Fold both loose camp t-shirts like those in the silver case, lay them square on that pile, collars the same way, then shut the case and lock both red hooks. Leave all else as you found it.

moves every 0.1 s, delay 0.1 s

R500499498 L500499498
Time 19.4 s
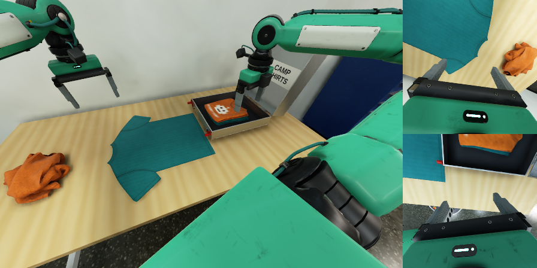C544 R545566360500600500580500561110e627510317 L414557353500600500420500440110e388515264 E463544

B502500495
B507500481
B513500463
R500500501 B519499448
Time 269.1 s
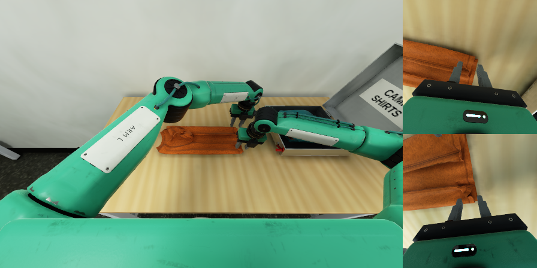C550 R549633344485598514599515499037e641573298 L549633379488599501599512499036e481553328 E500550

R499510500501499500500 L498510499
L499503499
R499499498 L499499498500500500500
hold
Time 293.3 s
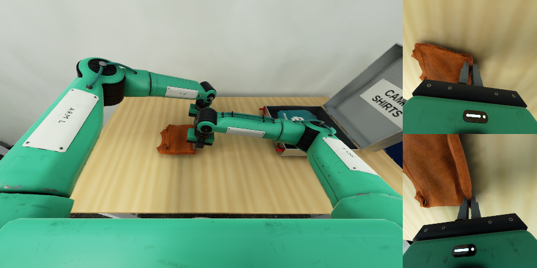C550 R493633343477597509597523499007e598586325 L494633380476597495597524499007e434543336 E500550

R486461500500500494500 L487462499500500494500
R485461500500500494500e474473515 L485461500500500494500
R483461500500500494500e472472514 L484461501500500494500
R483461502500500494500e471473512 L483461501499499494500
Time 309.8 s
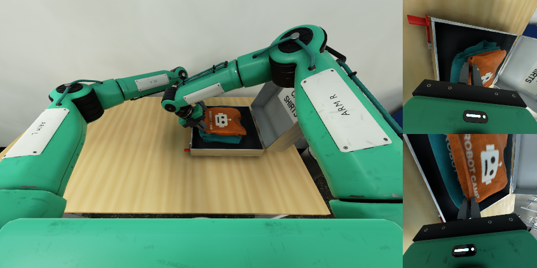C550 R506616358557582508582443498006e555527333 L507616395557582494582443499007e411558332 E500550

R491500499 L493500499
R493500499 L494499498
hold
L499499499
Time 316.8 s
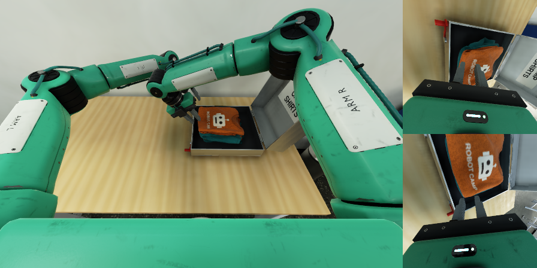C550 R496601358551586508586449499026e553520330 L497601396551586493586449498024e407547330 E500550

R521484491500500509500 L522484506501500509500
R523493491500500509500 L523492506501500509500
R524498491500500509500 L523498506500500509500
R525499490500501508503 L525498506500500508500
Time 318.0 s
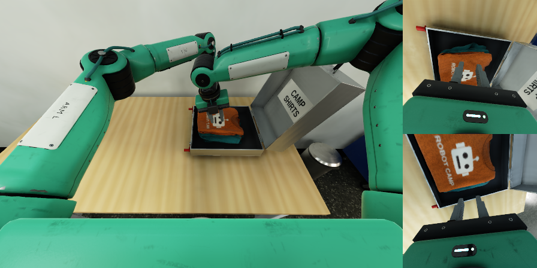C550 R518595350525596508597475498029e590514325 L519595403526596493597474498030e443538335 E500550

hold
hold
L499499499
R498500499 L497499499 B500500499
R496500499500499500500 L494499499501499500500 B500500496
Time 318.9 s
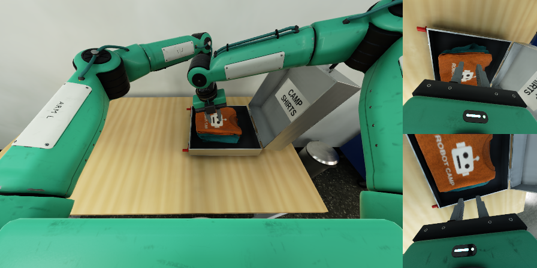C550 R515595351526596508597474500029e588514326 L515595403526596495597474500030e440538335 E500550

R488499500501497500500 L482499499500497500500 B500500487
R486499500501497500500 L480499499500497500500 B500500485
R485500499500497500500 L479499499500497500500 B500500484
R484500499500496500500 L477499500500496500500 B500500482
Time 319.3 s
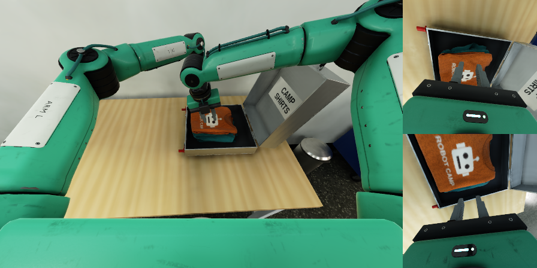C550 R510594351525596510597474504029e583514328 L507595403526596496596474504030e432537335 E500550

R482499500500496500500 L475499499500496500500 B500500481
R481499500500496500500e481501503 L474499498500496500500 B500500479
R480499499500496500500e481501503 L472499498500496500500 B500500478
R480499498500495500500e481502503 L471499498500496500500 B500500477
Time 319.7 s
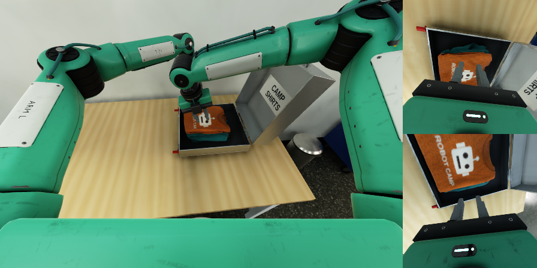C550 R502595351525596511596474510029e576515329 L497595403527596497596474510030e422536333 E500550

R479499498500495500500 L471499497500495500500 B500500477
R479499498500495500500 L470499496500495500500 B500500476
R479499498501495500500 L470498496500495500500 B500500476
R479499498501496500500 L470499496500495500500 B500500476
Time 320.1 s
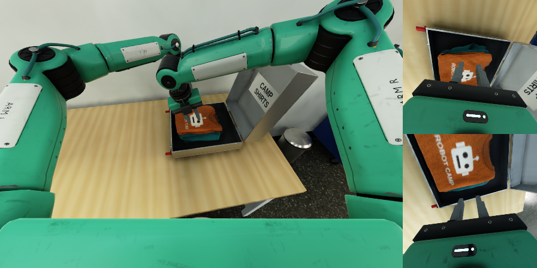C550 R493595351524596513595474517029e568515330 L484595403527596499595474516030e411535330 E500550

R478499497500496501500 L470499495500496500500 B500500476
R478499496500495501500 L470499494499496501500e479497490 B500500475
R479500496500495500500 L471499493499495501500 B500500475
R480500496500495500500 L472499493500495500500 B500500476
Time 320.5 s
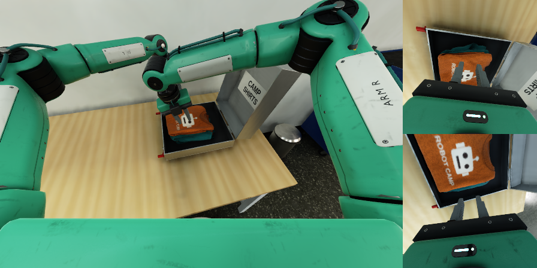C550 R484595350523596515594474523029e560517331 L471595401526596501594474523030e400534326 E500550

R480499495500495500500e481502499 L472499493500495500500 B500500477
R481499495500496500500e482501498 L473499493500496500500 B500500478
R482499495500496500500 L474499493500496500500 B500500478
R483499495500496501500 L476499493500496500500 B500500479
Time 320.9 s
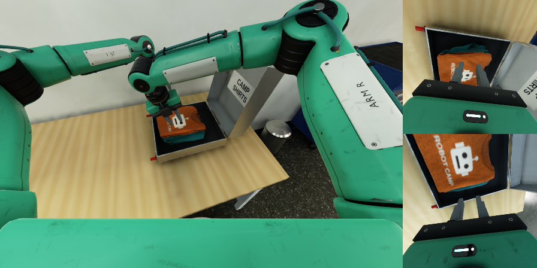C550 R475595348523596516592474529029e552517330 L459595398527596503592474529030e391533321 E500550

R485499495501496501500 L478498492500496501500 B500500480
R486499495501496500500 L479498492500497501500 B500500482
R487499495500497500500 L481499493500497500500 B500500484
R487499495500497500500 L482499494500497500500 B500500485
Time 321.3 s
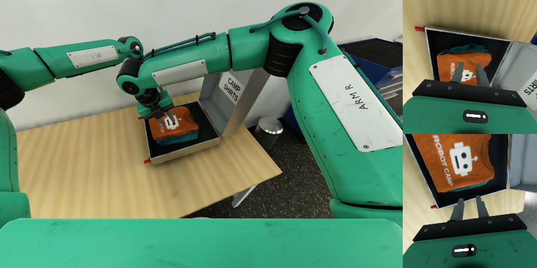C550 R468594347521596517590474534029e547518329 L449594396526596504590474534030e383533316 E500550

R489499496500497500500 L485499494500497500500 B500500486
R492499496 L488499494 B500500488
R494499497500498500500 L490499495500498500500 B500500490
R495499497 L492499495 B500500492
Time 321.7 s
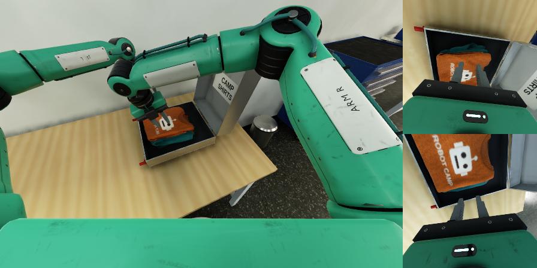C550 R463595345521596518589474537029e543519329 L443595394526596505589474537030e378534312 E500550

R495499497 L494499496500499500500 B500500494
R497499498500499501500 L496499497 B500500496
hold
R501499499
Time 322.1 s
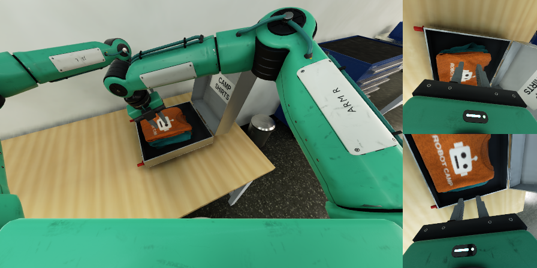C550 R462594345520596518588474539029e541520328 L440595393526596506588474539030e376534311 E500550

hold
hold
hold
R508502499501499504507 L506502505499500503503
R515507499502499508519 L512506513498499506509
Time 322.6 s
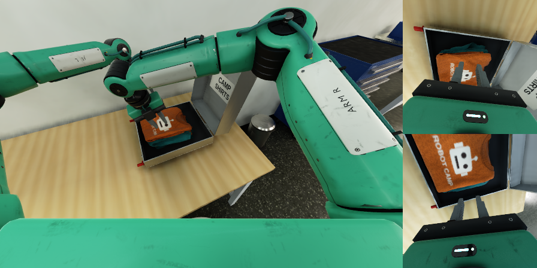C550 R462595345519596518588475539029e542520328 L440595393526596505588474539030e376534311 E500550

R522513500502499511500 L519512520496499509500
R523517500502498512510 L521516522496499510505
R521520499502498511500 L518520520496499510500
R517523498501499510504 L514522516497500509500
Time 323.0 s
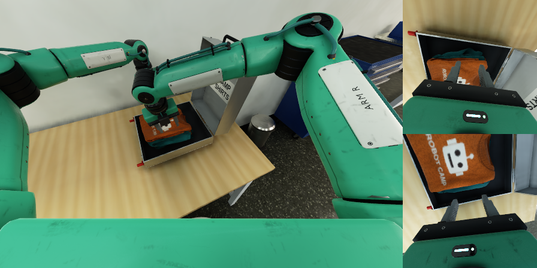C550 R470601345503598521590488541058e556522331 L447601401513599500590488541044e389534320 E500550

R514528497501499508500e525516505 L511526513498500507500
R512529498501500507500 L510528511498500506503
R509526498500500505500 L507526507498500504500
R507521499500500503500 L505520504
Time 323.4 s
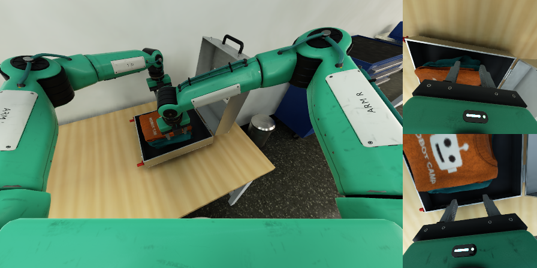C550 R475612344492597522591498541062e567528334 L452612407504600495591499541047e404539329 E500550

R504512498 L502511501501500501500
R501503498500500501503
hold
R501499499500500500500
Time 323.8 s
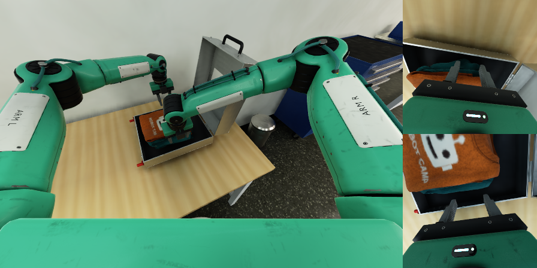C550 R476617344490597522591500542065e570532334 L452617408502600496591500541047e407542330 E500550

hold
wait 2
L501499499500500500496
R501501499 L502501499
R501503500 L503504498
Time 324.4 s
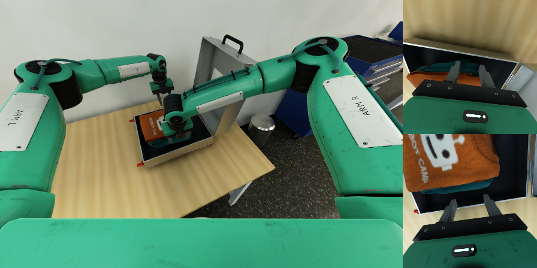C550 R476617344490597522591500542065e570532334 L452617408502600496591500541043e407542330 E500550

R501504500 L503505498
R501504500 L502504499500500501494
R502505499 L502504499
R502505499 L502504499
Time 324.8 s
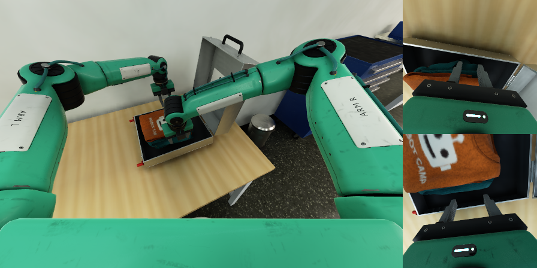C550 R476619344490597522591500542065e569533335 L453619408502600495591500541037e408544330 E500550

R501504500 L502504498
R501504500 L502504498
R501505500 L502505499
R501505499 L502505499
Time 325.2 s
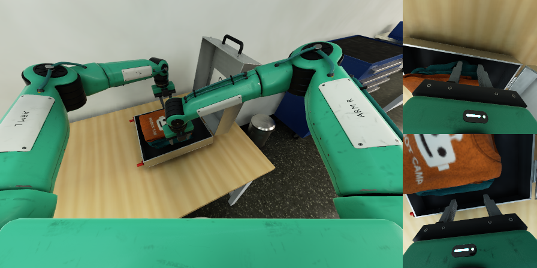C550 R477621345490597522591500542065e569534335 L454621408502600495591500541037e408545331 E500550

R501505499 L502505499499500500500
R501505499 L501504498
R501505500e496500500 L501504498
R501504500e496500500 L500504499
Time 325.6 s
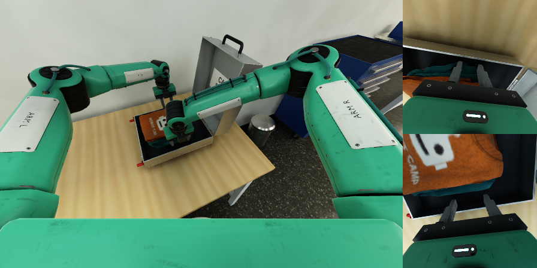C550 R477624345490597522591500542065e569536335 L454624408502600494591501541037e409546331 E500550

R501504499e500505501 L500505499
R501505499 L500505499
R501505500 L501505499
R501505500 L501504499
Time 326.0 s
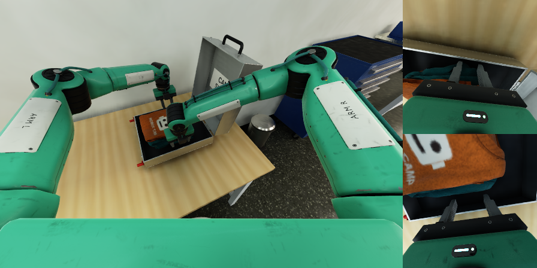C550 R477626345490597522591500542065e568537335 L454627408502600494591501541037e409548331 E500550

R501505499 L501504498
R500505499 L501504498
R500505499 L501504499
R500505499 L500505499
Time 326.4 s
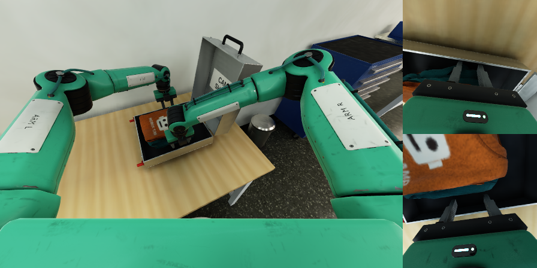C550 R477629345490597522591500542065e568539336 L454629408502600494591501541037e410549332 E500550

R501505500 L500505499
R501504500 L501504499
R501504500 L501504499
R500505499 L501505498
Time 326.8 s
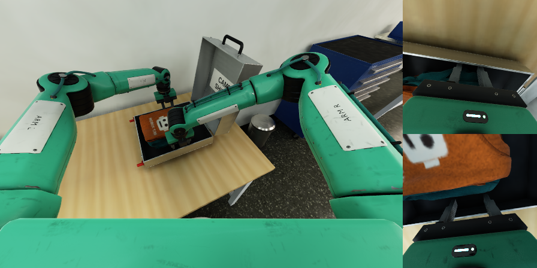C550 R477631345490597522591500542065e568540336 L454631408502600494591501541037e410551332 E500550

R500505499 L501505498
R501505499 L501504499
R501505499 L500504499
R501505499 L500504499
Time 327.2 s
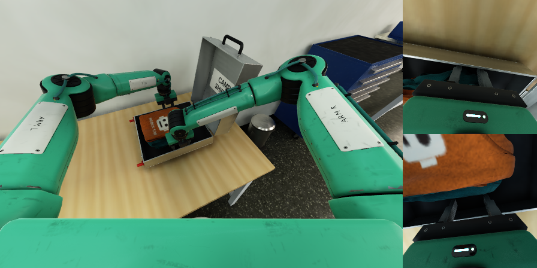C550 R476633345490597522591500542065e567542336 L454634408502600494591501541037e410552332 E500550

R501504499 L501504499
R501502499
hold
hold
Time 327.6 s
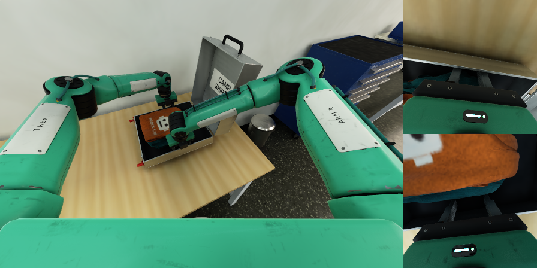C550 R477636345490597522591500542065e567543336 L454636408502600494591501541037e411553332 E500550

R500499499 L500498498
R500499500 L501498497
R499499502 L501498496
R499498503500500499500 L502497495500499499500
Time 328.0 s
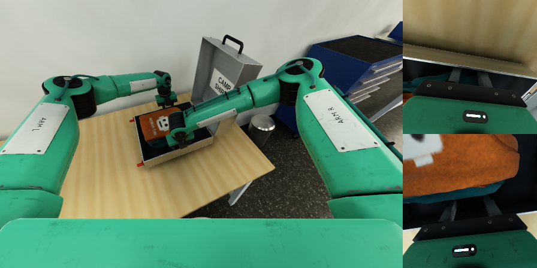C550 R476636346490597522591500542065e567543336 L454636408502600494591501541037e410553332 E500550

R499498503 L503496494
R499498503 L503496494500500499500
R499498503e499499500 L503496494
R499497504e499499500 L503496493499500500500
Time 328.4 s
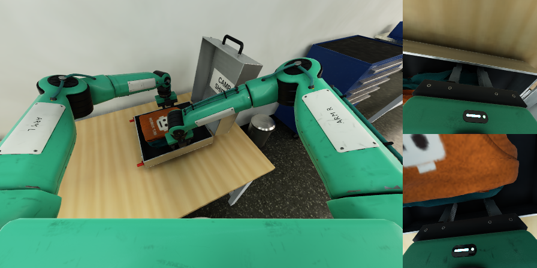C550 R476635347491597522591499542065e566544336 L455635406503600494591499542037e409552331 E500550

R499497504501500500500e498499500 L503496493498500499500
R499497504 L503496494498500499500
R498496504501500501497 L503496494498500499500
R498495504 L503496494498500499500
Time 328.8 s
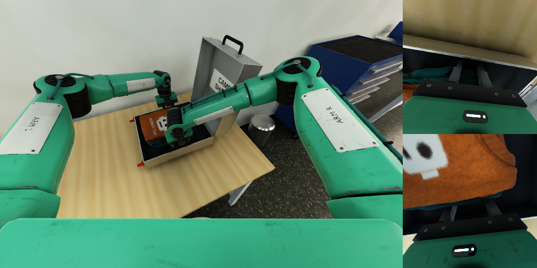C550 R475635349491597522591499542065e565543336 L456634403504600492591499542037e408551331 E500550

R499495504 L503496494497500499500
R499496504501500500500 L503495494497500499500
R499496504 L503496494497500499500
R499495503501500501500 L503496494497500499500
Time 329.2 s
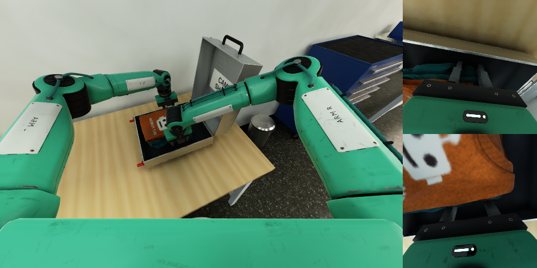C550 R474633351490597523591499542063e565542336 L457632401506599488591500542037e407551331 E500550

R501499499500500500503 L501499499500500500500
R502501499501500500500 L501500499
L501500498500501500500
hold
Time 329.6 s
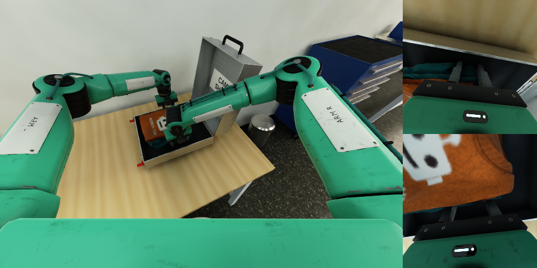C550 R474633351490597524591499541065e565542336 L457632402506599488591500542037e407551331 E500550

hold
hold
R500499499500500500497
hold
hold
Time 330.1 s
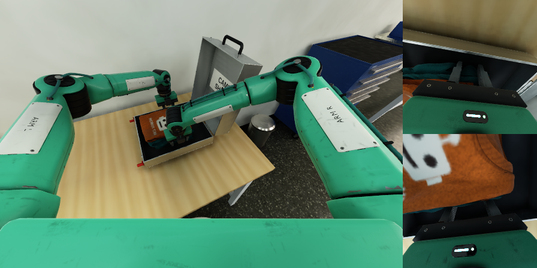C550 R474633351490597524591499541063e565542336 L457632402506599488591500542037e407551331 E500550

R501499500
hold
R501499499
R502498496500500501503 L500499501
R504498493 L499498505
R505497489 L497496509
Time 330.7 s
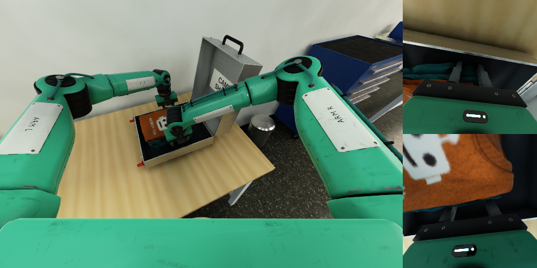C550 R474633351490597524591500541065e565542336 L457633402506599487591500542037e408552331 E500550

R506496488500499500497 L496494510500501501500
R505491490 L496491508501501501500
R503487492499500500500 L498488506503500501500
R502483494 L498485504504500502500
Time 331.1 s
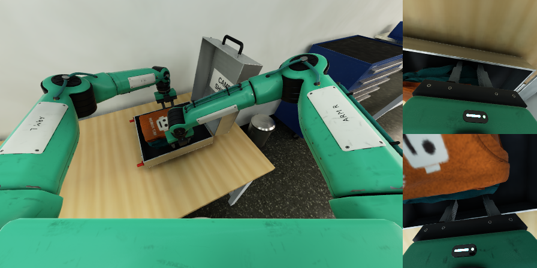C550 R476630347489597524591500542062e567541336 L455630406505599488591500541037e411552332 E500550

R502481495499500500500 L498483502503500502500
R502481496e501488498 L499483500503500501500
R500483496499500500503 L498483499503500501500
R498483496 L497483498502500501500
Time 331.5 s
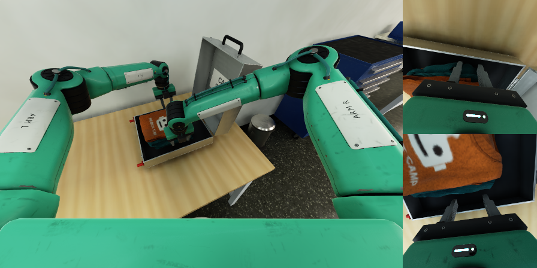C550 R477623345490597522591500542062e569536335 L454624408503600493591500541037e409548331 E500550

R498485496 L496484497
R498488497 L497487497501500501500
R499491497 L498491498
L499495498
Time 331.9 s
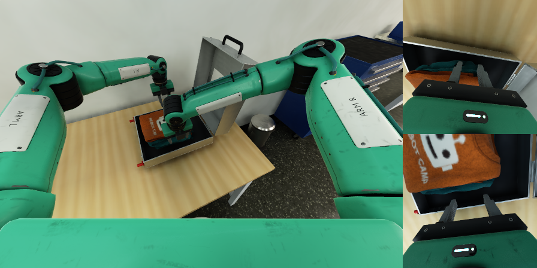C550 R476618344490597522591500542065e569533335 L452618407502600495591500541037e406544330 E500550

hold
hold
R500499500500500500495
R501500500 L501500499
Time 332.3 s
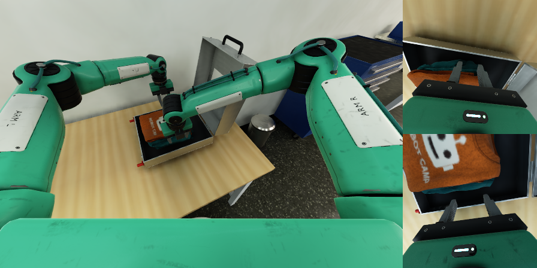C550 R475617344490597522591500542065e569532335 L452617407502600495591500541037e406543330 E500550

R502502500 L501502499
R504504500 L500503499
R504505500501500500493 L500503499
R503504500 L500504499
